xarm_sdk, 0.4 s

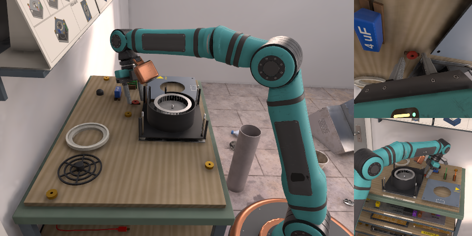R 728 -286 39, -24 32 -92, -80 -60 0, 44. Camera 528 585 560, 3 -83 -56, -99 -8 7
arm.set_servo_cartesian([728.0, -286.4, 38.6, -179.8, 23.6, -53.0])
arm.set_gripper_position(343)

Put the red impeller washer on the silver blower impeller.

arm.set_servo_cartesian([727.8, -286.8, 37.2, -180.0, 23.8, -53.2])
arm.set_gripper_position(181)
